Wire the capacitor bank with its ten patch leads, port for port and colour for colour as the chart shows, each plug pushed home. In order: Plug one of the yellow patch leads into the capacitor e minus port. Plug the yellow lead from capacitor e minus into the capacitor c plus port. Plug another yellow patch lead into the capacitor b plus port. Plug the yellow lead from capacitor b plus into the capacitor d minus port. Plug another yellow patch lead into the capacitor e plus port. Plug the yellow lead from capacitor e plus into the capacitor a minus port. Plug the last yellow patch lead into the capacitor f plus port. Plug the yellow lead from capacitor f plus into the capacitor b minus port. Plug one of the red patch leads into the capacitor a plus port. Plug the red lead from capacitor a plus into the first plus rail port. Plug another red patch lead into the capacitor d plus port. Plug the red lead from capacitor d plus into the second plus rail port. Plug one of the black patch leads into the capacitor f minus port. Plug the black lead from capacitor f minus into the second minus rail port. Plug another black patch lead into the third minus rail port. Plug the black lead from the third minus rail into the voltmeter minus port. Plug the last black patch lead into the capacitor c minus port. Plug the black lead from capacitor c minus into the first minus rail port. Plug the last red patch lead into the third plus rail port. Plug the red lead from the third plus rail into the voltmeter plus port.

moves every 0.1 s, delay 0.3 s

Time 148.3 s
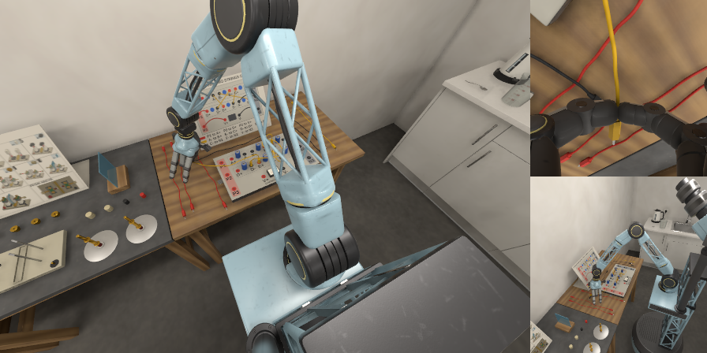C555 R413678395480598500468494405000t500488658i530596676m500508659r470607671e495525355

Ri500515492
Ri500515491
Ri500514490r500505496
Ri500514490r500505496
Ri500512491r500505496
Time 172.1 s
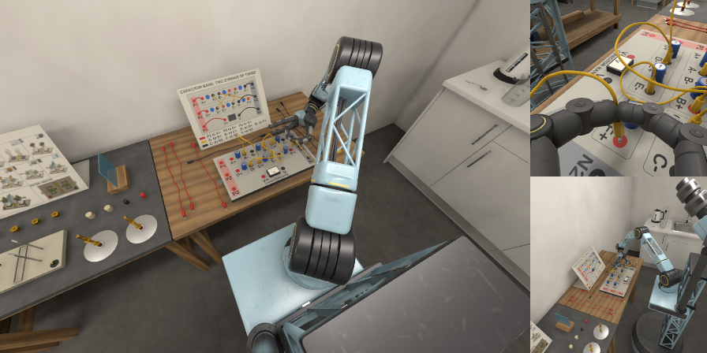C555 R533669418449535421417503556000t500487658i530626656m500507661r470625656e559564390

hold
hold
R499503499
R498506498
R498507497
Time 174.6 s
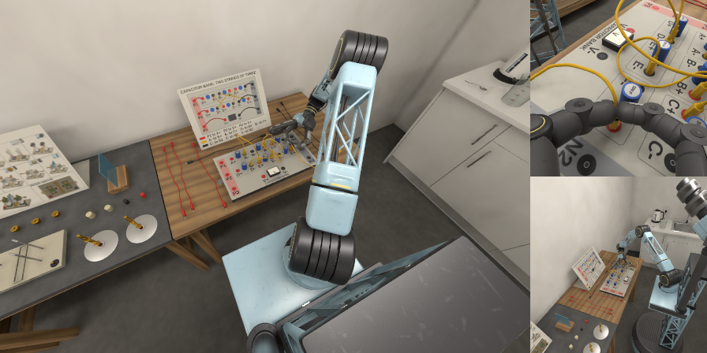C555 R532676419449549429417493555000t500486658i530626656m500507660r470627654e560559388

hold
R500505500t500501500i500499501m500504500r500498502
R501503500t500497500m500509500
R501502501t500493500m500514500
R501499501t500490500m500514500
R501496501t500490500m500507500
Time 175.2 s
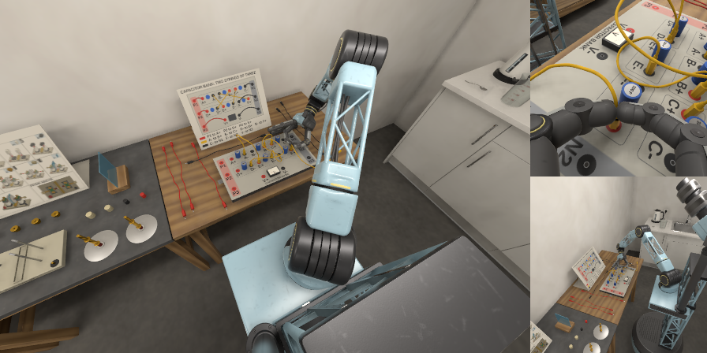C555 R532676419449549429417493555000t500486658i530626656m500509659r470626656e560559387

R502494503t500495500m500501501
R506490508t500499500m500498501
R511487514501500499500t500502500
R513484517503501496500m500498500
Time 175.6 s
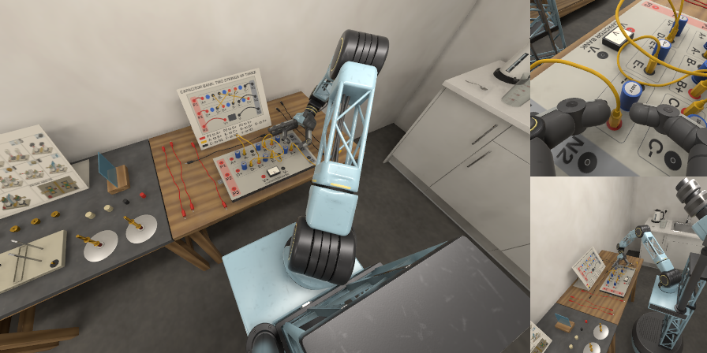C555 R533676419449549429417493555021t500478658i530625657m500522659r470625657e560559387

R511482516504501491500
R508481512507500483500
R505480509510499477500
R503478507512497472500
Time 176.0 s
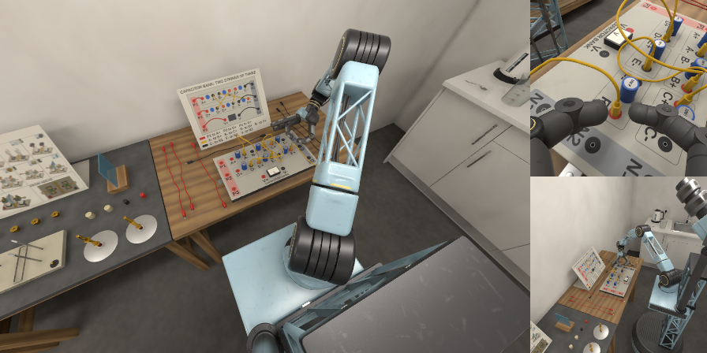C556 R536671424450552430417494555019t500478658i530625657m500520660r470625657e561558386

R503477506514495469500
R503477506514493468500
R503475506514491469500
R503474506513490471500
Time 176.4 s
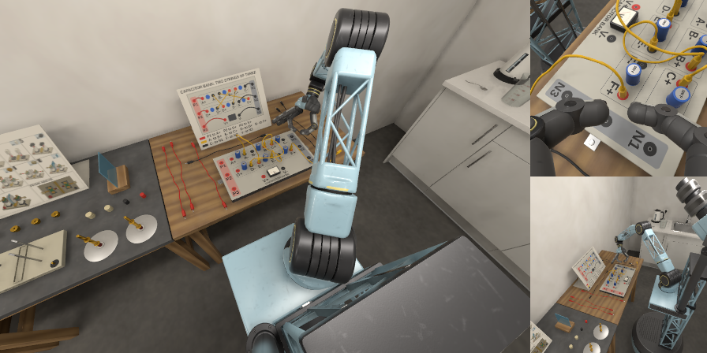C555 R540663429469572438417512555018t500478658i530625657m500519660r470625657e549544379

R502472505512490475500
R501468503510492482500
R501465502507494490500
R503463501506496498500
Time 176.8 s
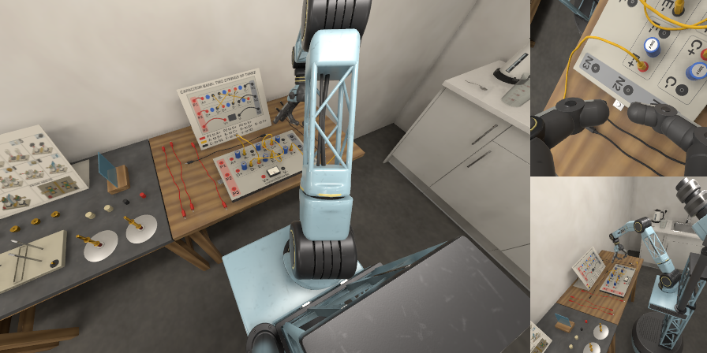C555 R543653432510587452423537551018t500478658i530625657m500519660r470625657e530529368

R505465499505499504500
R511475494506501507500
R520489491508502509500
R531502487511503512500
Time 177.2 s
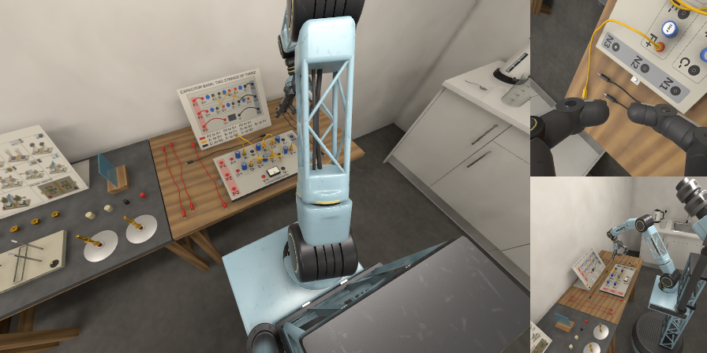C556 R544637433527590465424542550018t500478658i530625657m500519660r470625657e525518354

R542510483515504514500
R550520480518506513500
R553529479519508510500
R551539480519509505500
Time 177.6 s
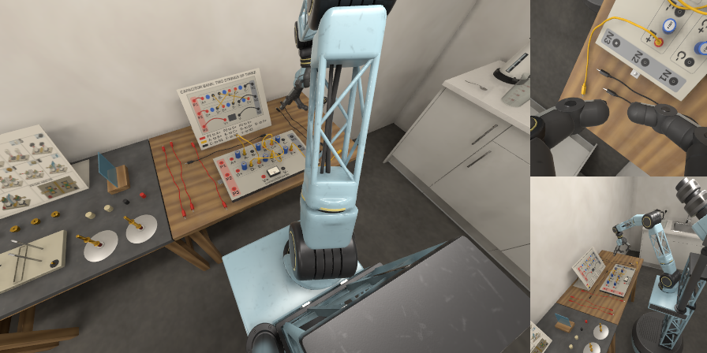C555 R551634430515596474422527556018t500478658i530625657m500519660r470625657e532512346

R546544481517509501500
R536542483514508497500
R527537486511507494500
R517528489508505494500
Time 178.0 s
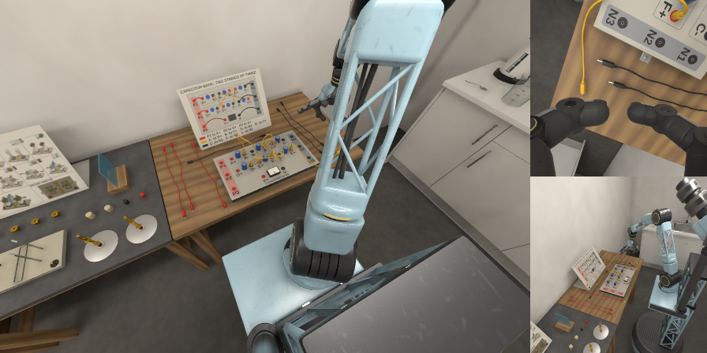C555 R571645422500600499426501567018t500478658i530625657m500519660r470625657e543507335

R510519492506504495500
R504510496
hold
R500500500
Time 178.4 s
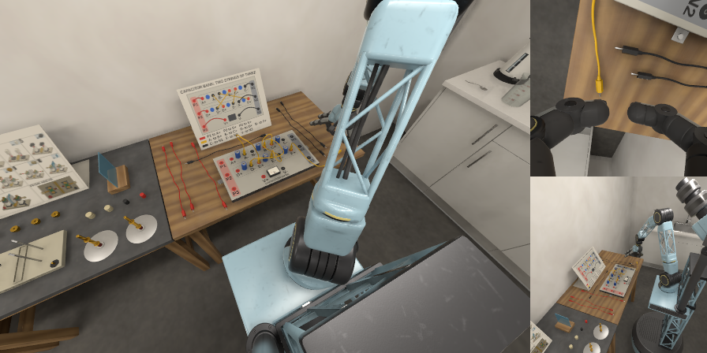C555 R584662416507599516433493574018t500478658i530625657m500519660r470625657e547507335

hold
R500501500
R502508500500499499500
R504516500
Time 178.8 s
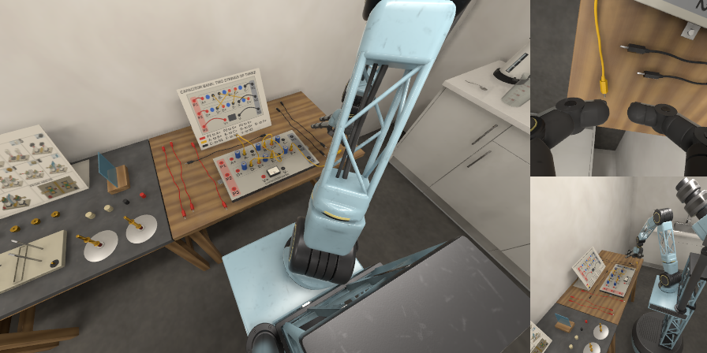C555 R585663415509598517434493575018t500478658i530625657m500519660r470625657e547507335

R508527500500498500500
R512536501
R514541501500498500500
R512542501501497500500
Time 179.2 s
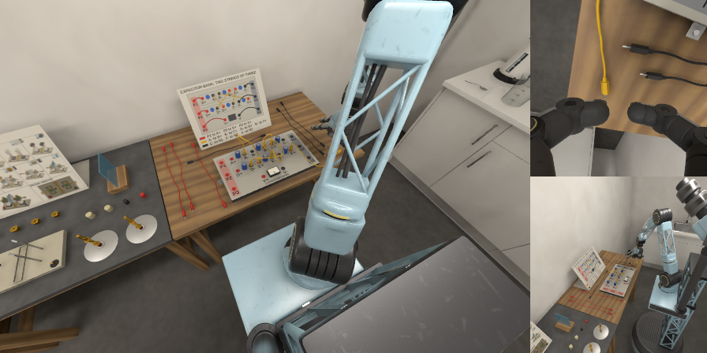C555 R586668416509598517433493574018t500478658i530625657m500519660r470625657e549510339

R507537500
R503530499
R500520500
R500513500500500500500
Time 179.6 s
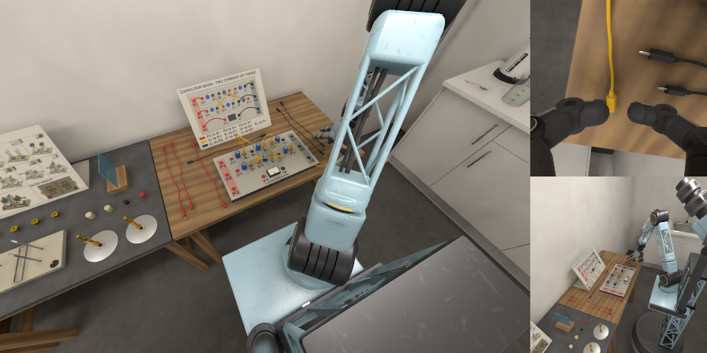C556 R591682416509598517431493572018t500478658i530625657m500519660r470625657e557517348

R500507500
R499506500t500499502
Rt500498502i500499501m500497499r500499501
Rt500500501i500496504m500494498r500496504
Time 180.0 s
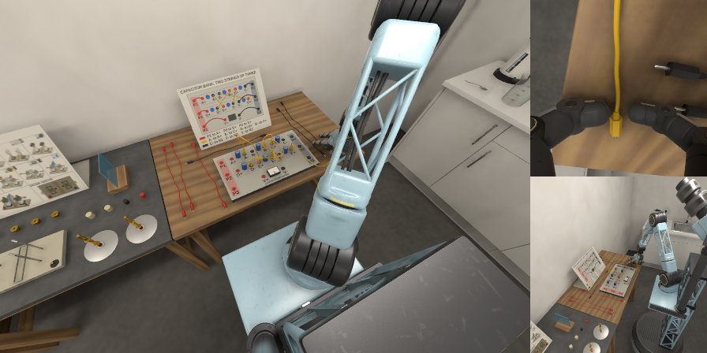C555 R592691416508598518431493572016t500479656i530625657m500519660r470625657e561522354

Rt500503499i500493506m500489495r500493506
Rt500508498i500492507m500483492r500492507
R499503500t500512496i500490508m500480489r500492506
R500497499t500512496i500489508m500484492r500494505
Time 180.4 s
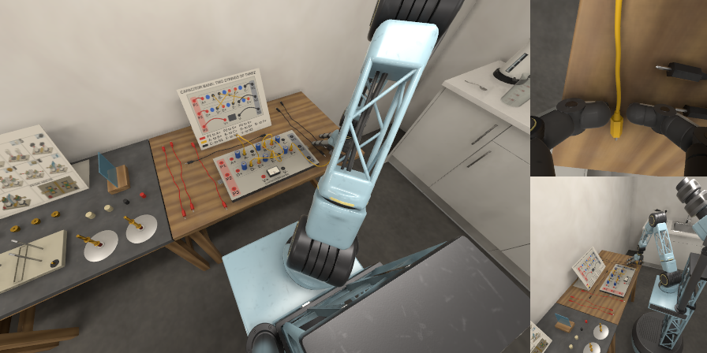C555 R592692416509598517431493572012t500480654i530624658m500515658r470623659e561522354

R499489500t500512496i500490508m500485492r500494504
R499477498t500513495m500484491r500493505e482487489
R498469497i500492505m500484491r500494504
R497470498t500510496i500494504m500487494r500493504
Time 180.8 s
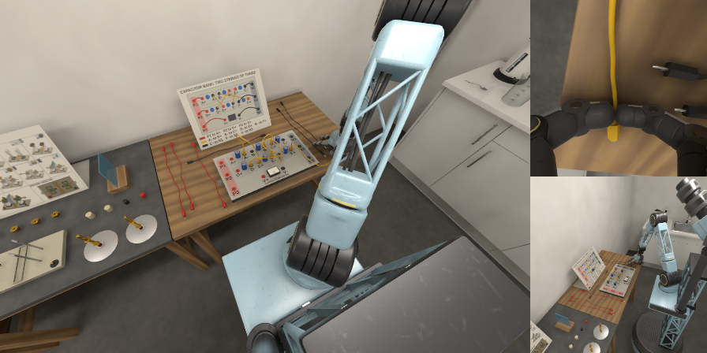C555 R591691416507598518431492572000t500485654i530619662m500506655r470613666e562521353

R499478499t500509496i500495503m500487494r500497502
R500489500t500511494i500494503m500485491r500498501
Rt500509496i500494503m500488494r500497502
Rt500507496i500494503m500491495r500499501
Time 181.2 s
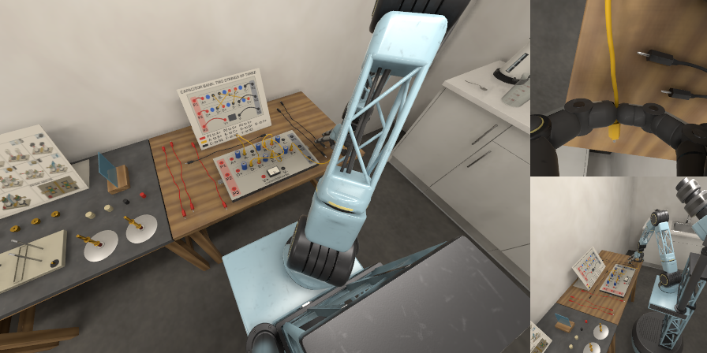C555 R591680415508598518431492572000t500486656i530608670m500507658r470606672e557515347

R500500500i500494503r500499500
Rt500508496m500490495r500502499
Rr500503498
Ri500514492r500508494
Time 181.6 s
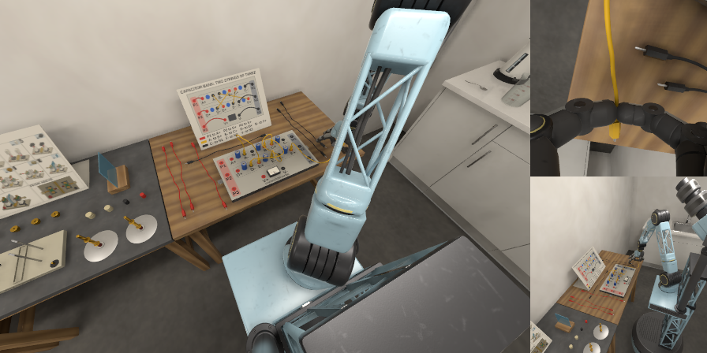C555 R591678415508598518431493572000t500487658i530602673m500507659r470603673e555514345

hold
Ri500514491r500506496
Ri500514490
Ri500513490r500506496
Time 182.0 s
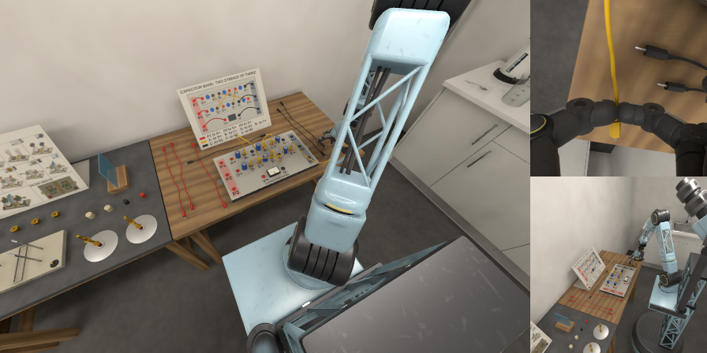C555 R591678415508598518431493572000t500487658i530600674m500507659r470605672e555514344

Ri500512490r500506496
Rr500506496
Ri500504496r500505496
hold
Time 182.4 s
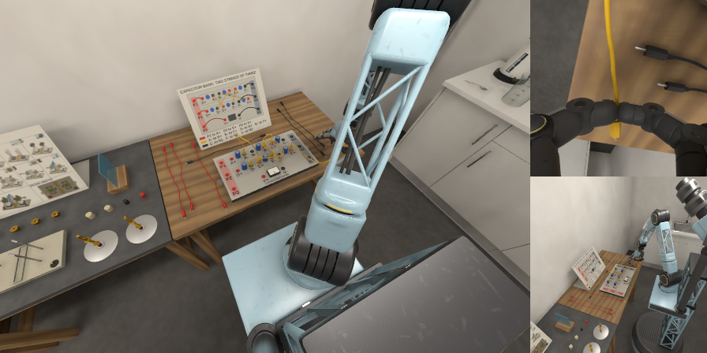C555 R591678415508598518431493572000t500487658i530620661m500507659r470608670e555514345

hold
R502493503500497499500
R504485506501493499500
R506473511502488499500
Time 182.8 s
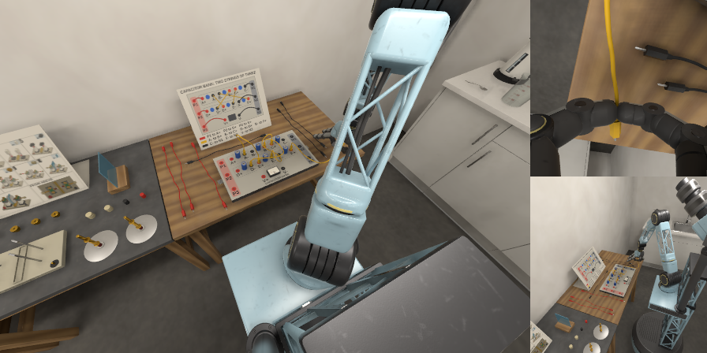C555 R591678415508598518431493572000t500487658i530624658m500507659r470611668e555514345

R507463514502483499500
R501450518500476500500
R493442518498471501500
R484440517496467502500
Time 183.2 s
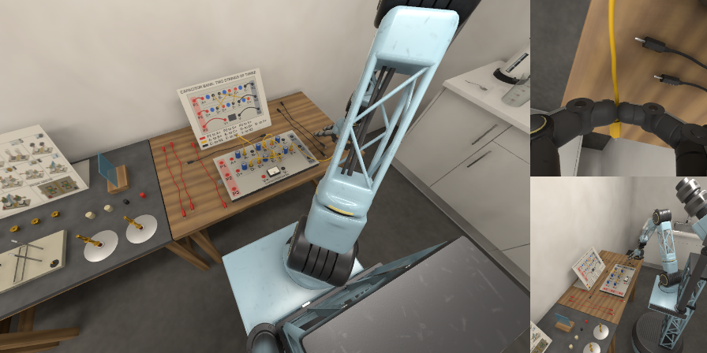C555 R592672417508598520424493565000t500487658i530624658m500507659r470610669e556512340

R475443514493466502500
R467447511491466502500
R461451508489466501500
R456456505487466499500
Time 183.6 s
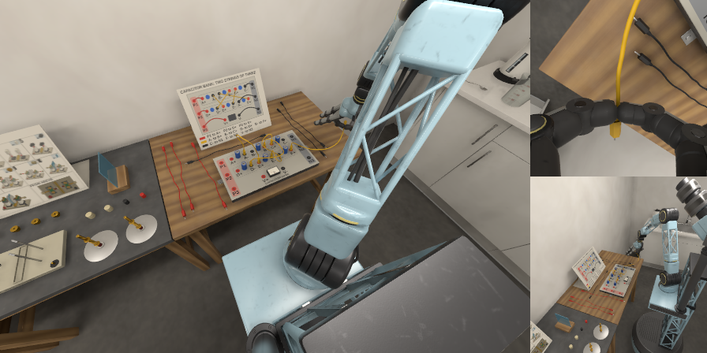C555 R590649425499598519405493530000t500487658i530624658m500507660r470610669e558506329

R453460504486467498500
R451465502486468496500i500504496r500506496
R449468501486468494500
R446472500486467491500
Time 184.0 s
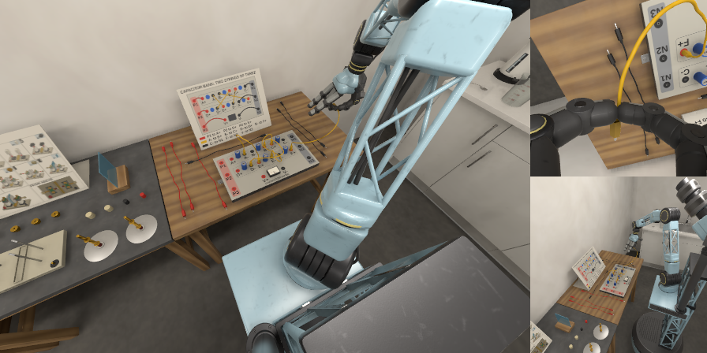C555 R574628428493600503402494482000t500487658i530624658m500507660r470610669e555505327

R444477499486468489500r500505496
R444482498487469487500r500505496
R443487497488469486500r500505496
R442492497490469484500r500505496
